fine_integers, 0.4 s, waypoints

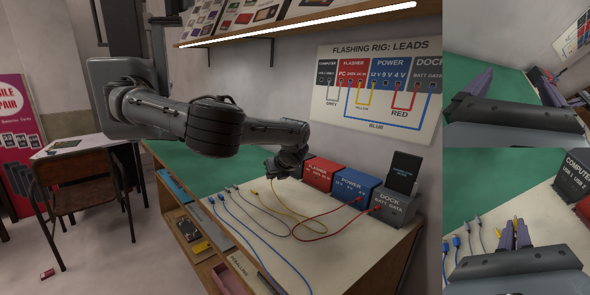R 489 -148 77, -9 69 -72, 99 13 0, 10. L 410 258 104, 98 -19 -7, -13 -87 47, 94. Base. Camera 255 -880 478, 6 93 -36, 100 -8 -3
48891,-14801,7712,-16419,-18679,-6581,1032,41025,25819,10409,19926,3091,17670,9400,0,0,0

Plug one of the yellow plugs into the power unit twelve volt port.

55565,-18135,8209,-20806,-15061,-8330,0,41057,25817,10427,19922,3097,17679,9400,6,3,1
